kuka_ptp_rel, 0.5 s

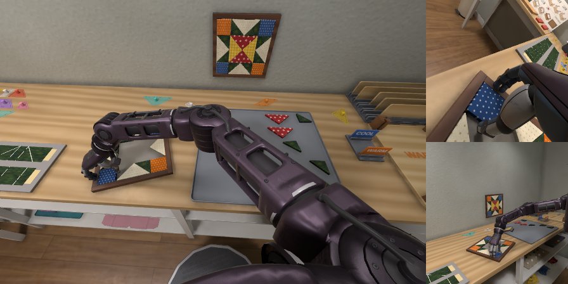R joints 78 -7 -95 61 96 -47 -26, 472 235 28, 0 0 -100, 2 100 0, 58, tips 12 4 105, 20 75 106, 5 74 105, -9 34 54, -18 33 49. Torso joints 622. Base. Head -17 52. Camera 124 -23 517, 59 -18 -78, -29 -96 0

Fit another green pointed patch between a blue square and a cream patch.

PTP_REL {A1 0.36, A2 0.37, A3 -0.01, A4 0.98, A5 -0.24, A6 -0.04, A7 0.81}
GRIP(56.7)
SET_thumb({thumb_x 0.0, thumb_y 2.2, thumb_z 0.0})
SET_index({index_x 0.0, index_y -1.9, index_z 0.0})
SET_middle({middle_x 0.0, middle_y -2.4, middle_z 0.0})
SET_ring({ring_x 0.1, ring_y 0.2, ring_z 1.4})
